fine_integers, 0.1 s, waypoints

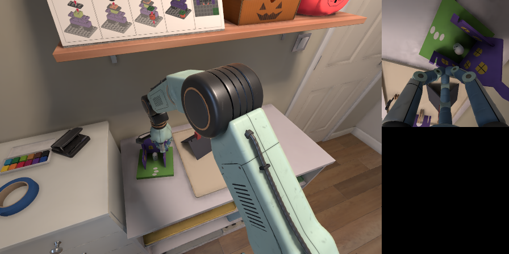R 535 138 109, 0 0 -100, 98 -22 0, 0, tips 0 -8 147, 6 4 147, -6 3 148. Base. Camera 50 182 710, 67 -24 -70, -34 -94 0
53537,13792,10881,24473,19663,31,0,0,-770,14712,641,358,14742,-628,344,14765,0,0,0

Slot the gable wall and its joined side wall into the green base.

53484,13809,10396,24575,19581,-111,21,0,-336,14517,-12,-11,14387,20,-26,14403,0,-3,-2
